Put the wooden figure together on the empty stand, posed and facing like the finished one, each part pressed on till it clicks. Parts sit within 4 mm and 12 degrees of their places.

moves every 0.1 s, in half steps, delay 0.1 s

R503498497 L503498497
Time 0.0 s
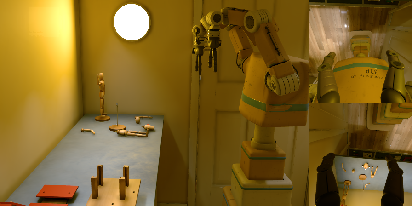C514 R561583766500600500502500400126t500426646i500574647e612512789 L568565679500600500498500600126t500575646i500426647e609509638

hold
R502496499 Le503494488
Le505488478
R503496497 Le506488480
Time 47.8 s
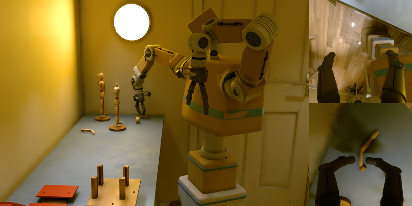C514 R474664811509599505547500412022t500480630i500519631e496557769 L537586566500600500466500594126t500575646i500426647e582516531

R504508500
R504508500
R504508500
R504506498
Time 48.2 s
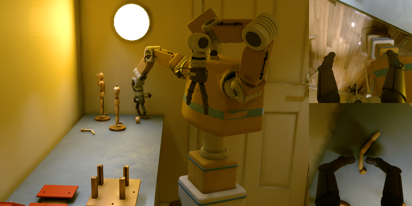C514 R474667811510599505547500412022t500480630i500519631e495559769 L537586566500600500466500594126t500575646i500426647e582516531

R504506500
R504508500
R504508498
R504506500
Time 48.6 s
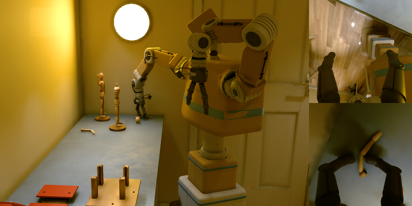C514 R475669811510599505547500412022t500480630i500519631e495561769 L537586566500600500466500594126t500575646i500426647e582516531

R502502500
R502502498
hold
R502496498
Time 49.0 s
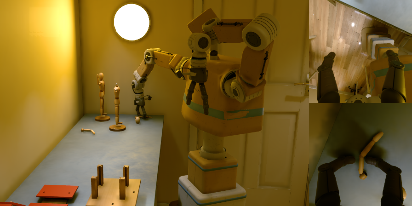C514 R474671811510599505547500412021t500480630i500519630e495562769 L537586566500600500466500594126t500575646i500426647e582516531

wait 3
Ri500501500
hold
Rt500505500i500496500
hold
Ri500495500
R504496500t500503500i500495500
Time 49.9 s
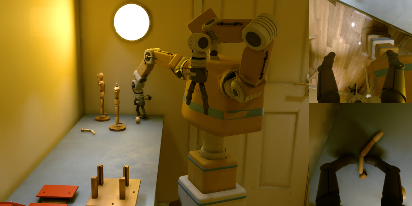C514 R474671811509599505547500412014t500485630i500516630e495562769 L537586566500600500466500594126t500575646i500426647e582516531

Rt500503500i500495500
Ri500495500
Rt500503500i500495500
Rt500502498i500494497
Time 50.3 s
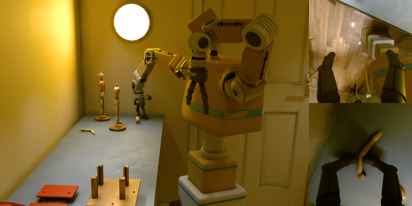C514 R474670811509599505547500412008t500487630i500512631e495562769 L537586566500600500466500594126t500575646i500426647e582516531

Rt500507495i500488492
Rt500511492i500482487
hold
Rt500512493i500483489
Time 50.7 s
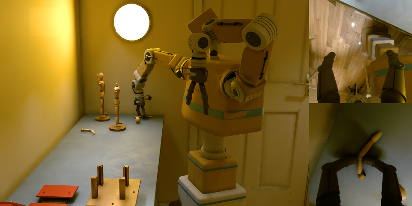C514 R474671811509599505547500412004t500488629i500509629e495562769 L537586566500600500466500594126t500575646i500426647e582516531

R502498498i500483490
R502492498
R504484498
R504474500
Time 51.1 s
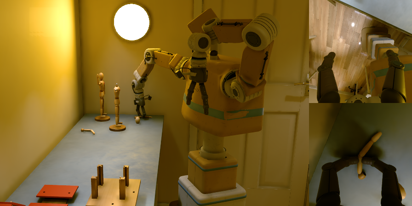C514 R474670811509599505547500412003t500489629i500509629e495562769 L537586566500600500466500594126t500575646i500426647e582516531

R502462500
R502452498
R502448498
R504456498
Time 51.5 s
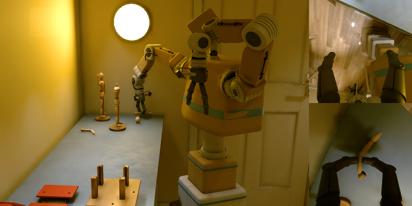C514 R474662811509599505547500412003t500489629i500509630e496556769 L537586566500600500466500594126t500575646i500426647e582516531

R504470500
R502482500
R502490500
hold
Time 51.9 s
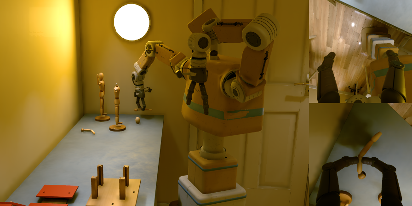C514 R474657811509599505547500412003t500489629i500509630e497551768 L537586566500600500466500594126t500575646i500426647e582516531

hold
hold
B498507499
B494520498
B490534496
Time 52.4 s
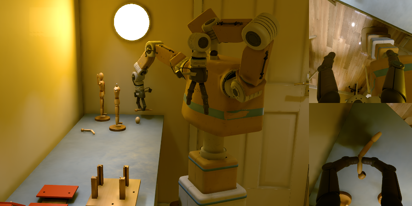C514 R476658810510599505547500412003t500489629i500509630e497551767 L538586565501600500466500594126t500575646i500426647e583516530

B487545495
B485549495
B486547495
B488540496
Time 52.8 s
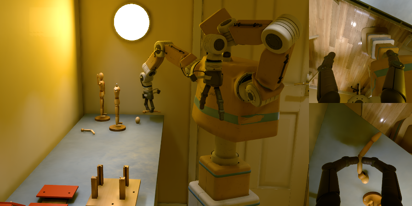C514 R491656794509599505546501411003t500489629i500509630e510550753 L550586548500600501467500594126t500575646i500426647e593517514

B491528497
B495514499
hold
hold
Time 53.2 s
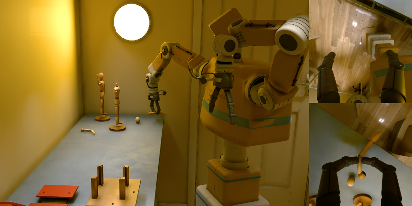C514 R498656786509599505545501411003t500489629i500509630e519551743 L555586540500600500468500595126t500575646i500426647e599516505

hold
R504494498
hold
hold
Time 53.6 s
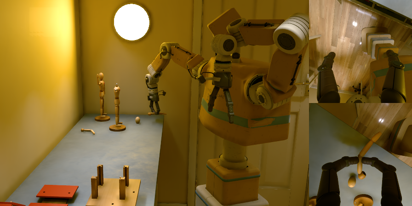C514 R498657787510599505545500411003t500489629i500509630e519551743 L555586541500600500468500595126t500575646i500426647e599516504

hold
hold
hold
R502480498500500502500
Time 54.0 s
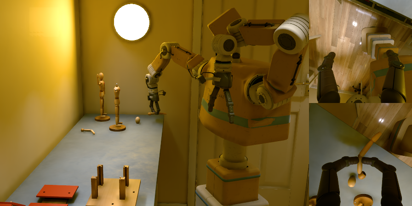C514 R497657787510599505545500411003t500489629i500509630e519551743 L555586541500600500468500595126t500575646i500426647e599516504

R500464496501500506500
R500456496504498518500
R502452496505496530500
R497452492507496543500
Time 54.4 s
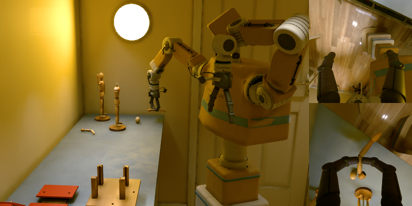C514 R497650786500600507546506411003t500489629i500509630e522544743 L555586540501600500468500595126t500575646i500426647e599516504

R491456489510496551500
R482458486510496555500
R476458483508496555500
R472458481508496553500
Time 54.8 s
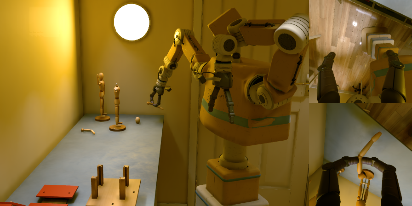C514 R492641784463592513542529414003t500489629i500509630e537533744 L555586540501600500468500595126t500575646i500426647e599516504

R470460481510496553500
R465460480510496553500
R463458478510496553500e535530522
R461456474510496551500
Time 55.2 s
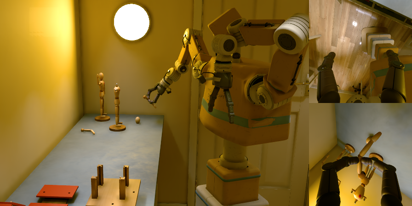C514 R484632780430569518528550418003t500489629i500509630e550533747 L555586540501600500468500595126t500575646i500426647e599516505

R457454473510496549500
R450450470510496547500
R446448466509496543500
R439444461507496539500
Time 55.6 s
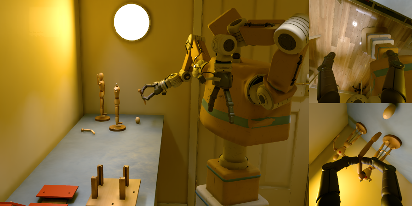C514 R473621774410539520510562422003t500489629i500509630e555542752 L555586541500600500468500595126t500575646i500426647e599516505

R431442460506496536500
R420452469506498532500
R415468482505498528500
R421486497504498518500
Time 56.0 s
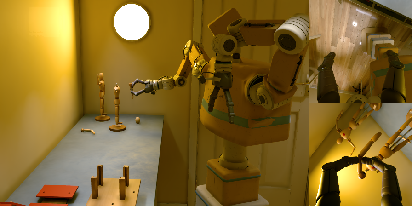C514 R457610767403515519496566425003t500489629i500509630e552551755 L555586540500600500468500595126t500575646i500426647e599516505

R430498508503500508500
R447500508500500504500
R462500506
R480500504
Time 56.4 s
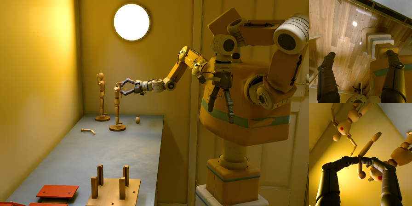C514 R442610769402508518492567426003t500489629i500509630e545560756 L555586540500600500468500595126t500575646i500426647e599516505

R492498501
R498498500
hold
hold
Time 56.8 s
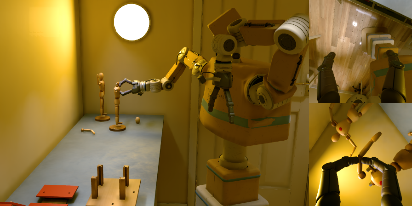C514 R440610769402508518492567426003t500489629i500509630e544562756 L555586540500600500468500595126t500575646i500426647e599516505

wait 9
R502500500502498500500
R504502500
R504504500
R502506498
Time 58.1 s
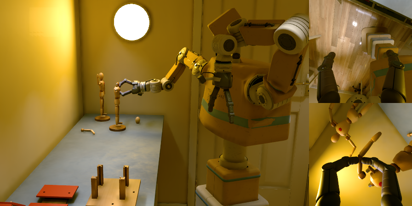C514 R440611770402509518493568427003t500489629i500509630e543562756 L555586540500600500468500595126t500575646i500426647e599516505

R502506498
R502506498
R504506500
R504506500
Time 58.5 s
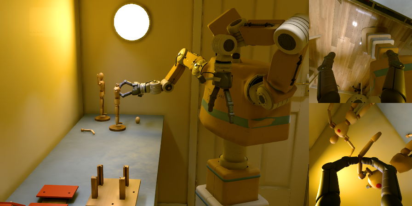C514 R440613769402509518493567427003t500489629i500509630e542564756 L555586540500600500468500595126t500575646i500426647e599516505

R502504498
R502502498
R504502500
hold
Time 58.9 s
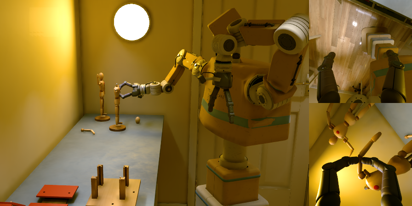C514 R440615769402508518493568427003t500489629i500509630e541565756 L555586540500600500468500595126t500575646i500426647e599516505

R502498498
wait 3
Rt500506496i500491495
Rt500501500i500499500
Rt500498500i500502500
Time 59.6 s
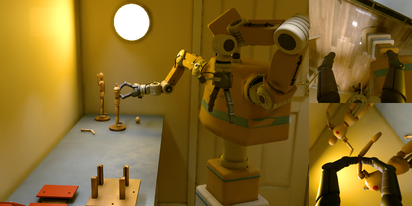C514 R440615769402509518493567427004t500488629i500509630e541565756 L555586540500600500468500595126t500575646i500426647e599516505

Rt500496500i500504500
Rt500490500i500511500
Rt500486501i500513500
Rt500492501
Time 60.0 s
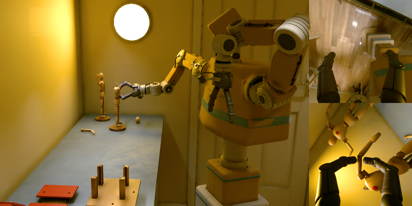C514 R440616769402509518493567427018t500481630i500516630e541565756 L555586541500600500468500595126t500575646i500426647e599516505

Rt500498500i500505501
hold
hold
R504496500
R508496499
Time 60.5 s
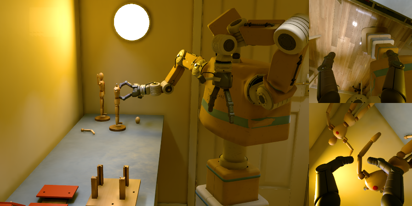C514 R440615769402509518493567427030t500476630i500523631e541565756 L555586540500600500468500595126t500575646i500426647e599516505

R512494497
R518494496
R522494495
R526494495
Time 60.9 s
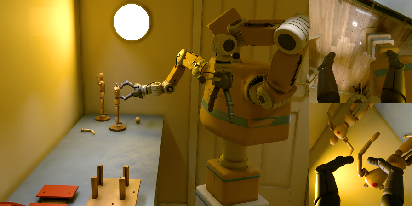C514 R442615769402509518493567427030t500476630i500523631e542564756 L555586540500600500468500595126t500575646i500426647e599516505

R524494495
R518494496
R512496497
R508496497
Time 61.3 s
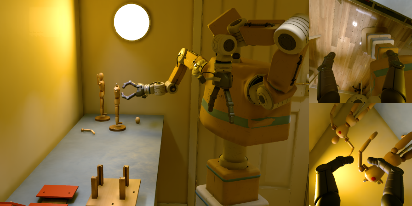C514 R446615768402509518493567427030t500476630i500523631e543562756 L555586540500600500468500595126t500575646i500426647e599516505

hold
R504496498
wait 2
R504488498498500500500t500495500i500505500
R506480497496502498500t500489504i500516510
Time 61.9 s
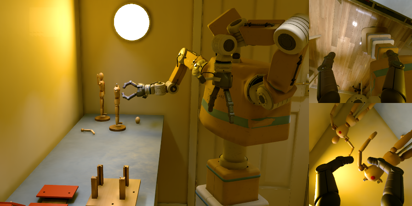C514 R447615768402509518493568427030t500476630i500523631e543562756 L555586540500600500468500595126t500575646i500426647e599516505

R512472499490504497500t500484513i500521516
R520466498482504498500t500484515i500516513
R526456499475506497500
R528452499473508495500t500495504
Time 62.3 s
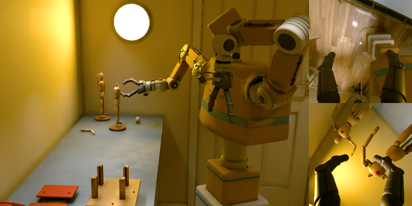C514 R449610768403511519492561421066t500460642i500543645e547556756 L555586540500600500468500595126t500575646i500426647e599516505

R520450500467512496500
R506454503463514494500
R487460508461514494500
R473470509463514496500
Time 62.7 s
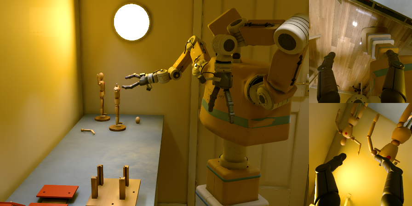C514 R452601769405520524486541410072t500455646i500544646e556544753 L555586540500600500468500595126t500575646i500426647e599516505

R473480509469514496500
R479490507477512497500
R488502503
R494510503
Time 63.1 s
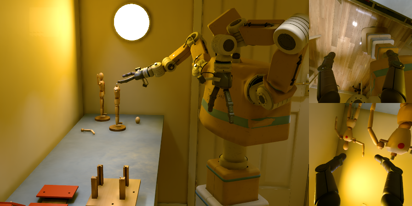C514 R446597771408529528478521405072t500455646i500544646e555540752 L555586540500600500468500595126t500575646i500426647e599516505

R498512500500500500500
R502512498
R502510498
R502510500
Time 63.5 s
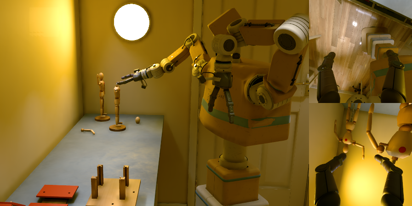C514 R445600771408529528477519405072t500455646i500544646e553543752 L555586541500600500468500595126t500575646i500426647e599516505

R504508500
R504508500
R504512500
R504514500
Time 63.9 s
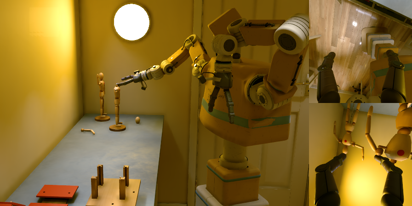C514 R445602771408528528477519404071t500455646i500543646e552544753 L555586540500600500468500595126t500575646i500426647e599516505

R504516500i500502501
R504518502i500503501
R504522502
R504524504i500505501
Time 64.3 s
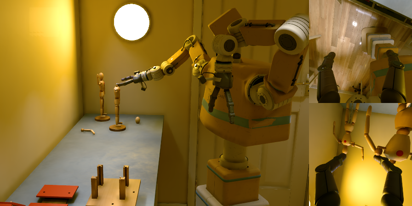C514 R445602771408527527477517404070t500455646i500542646e552545753 L555586540500600500468500595126t500575646i500426647e599516505

R504524504
R502522504i500506500
R502512504i500507500
R502498504
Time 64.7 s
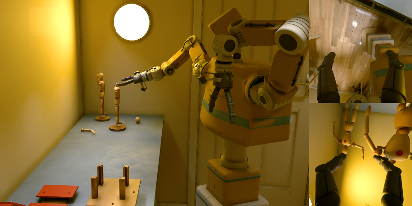C514 R445602771408527527477516404069t500455646i500542647e552546754 L555586540500600500468500595126t500575646i500426647e599516505

R502486502i500507500
R504476500
R504474500
R504478498i500498500
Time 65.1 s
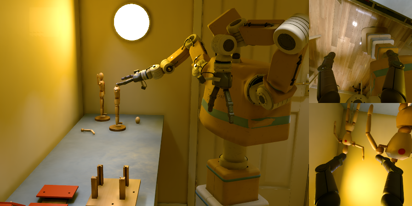C514 R445600771408529528477519404076t500455646i500548647e553543753 L555586541501600500468500595126t500575646i500426647e599516505

Ri500496500
hold
hold
hold
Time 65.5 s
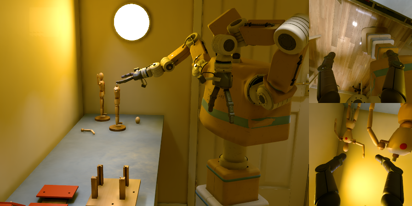C514 R445598771408529528477519405073t500455646i500545647e554542752 L555586540500600500468500595126t500575646i500426647e599516505

R508486497t500503496i500494494
R512476497t500509491i500488485
R517464494t500512485i500488485
R523452493t500511488i500490490
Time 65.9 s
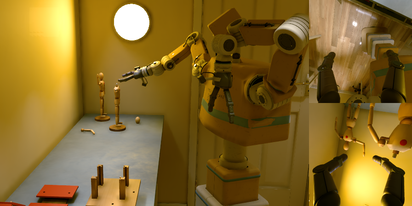C514 R446595771408529528477519405056t500462640i500535637e555540751 L555586540500600500468500595126t500575646i500426647e599516505

R525446491t500507493i500490496
R523450491i500490499
R519460494t500502499i500494499
R514472496t500504500i500495500
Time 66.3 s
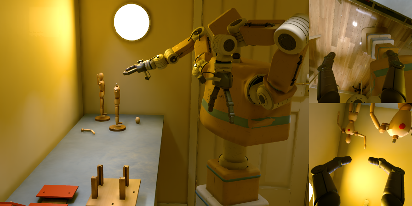C514 R451585769408529528477520405036t500471630i500524631e562533748 L555586540500600500468500595126t500575646i500426647e599516505

R508484499t500506500i500496500
Rt500504499i500498499
Rt500506497i500493496
Rt500503500i500499500
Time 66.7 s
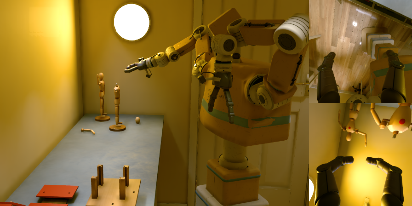C514 R452583769408529528477519405027t500477630i500520630e564531746 L555586541500600500468500595126t500575646i500426647e599516505

Rt500503501
Rt500501500i500496500 B500496504
Rt500506497i500488495 B502486515
Rt500500501i500501501 B504472529
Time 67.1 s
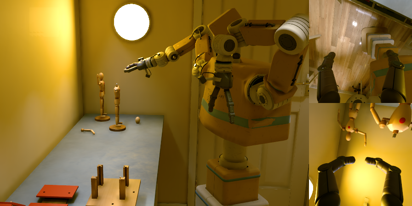C514 R451582769408529527478520404019t500480629i500516630e563531747 L556586541500600500467500594126t500575646i500426647e599516505

Ri500505502 B506458542
R497504508 B507449552
Rt500499500 B508445557
B509443559
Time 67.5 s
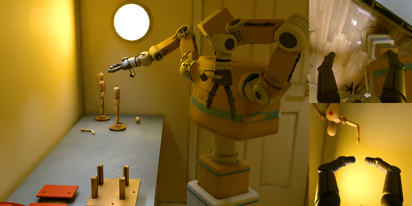C514 R423583766405529514491519402021t500480630i500518630e541531757 L557586555500600500455500589126t500575646i500426647e604516522

B508446555
B507453549
B505462539
B503475526
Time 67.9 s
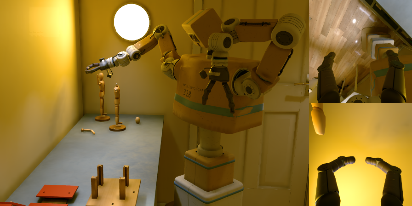C514 R391583758404529499506519402022t500480630i500519630e508531768 L557586570500600500441500581126t500575646i500426647e610517546

hold
hold
hold
hold
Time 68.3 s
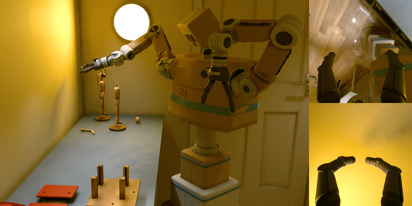C514 R386582755404529497509520402022t500480630i500519630e499530770 L558586572500600500439500579126t500575646i500426647e611517553

hold
hold
hold
hold
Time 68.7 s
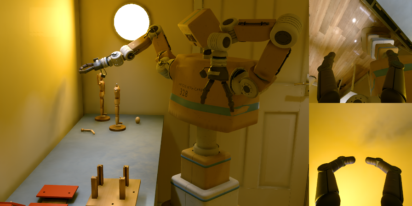C514 R385583756404529496509519402022t500480630i500519630e499531770 L557586573501600500439500579126t500575646i500426647e610516553

hold
hold
R502496500500500492500
R504496499498502483500
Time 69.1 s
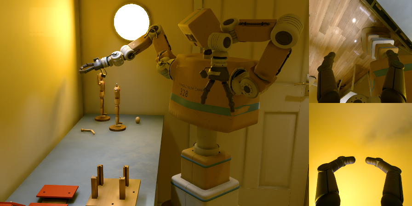C514 R386583755405530496510519402022t500480630i500519630e499531770 L557586573500600500439500579126t500575646i500426647e610516553

R508502493496502472500
R510514484496502462500e488478479
R514530474495504456500e478494487
R519546467494506452500e465502490
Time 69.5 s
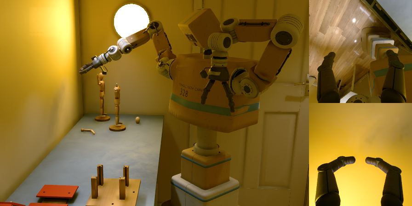C514 R387586753414551497512514402022t500480630i500519630e498525765 L557586572500600500439500579126t500575646i500426647e610516553

R525554462495506450500e452500484
R529556461497506450500
R535556463497506450500
R536556465496506452500
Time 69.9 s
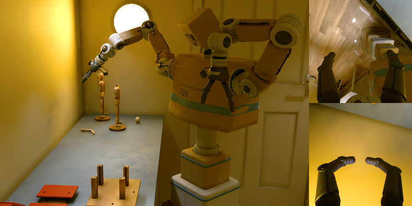C514 R393599745438578498511506401022t500480630i500519630e489525762 L557586573500600500439500579126t500575646i500426647e610516553

R535562471498506454500
R530574474497506456500
R520588482500506463500
R508602490500504471500
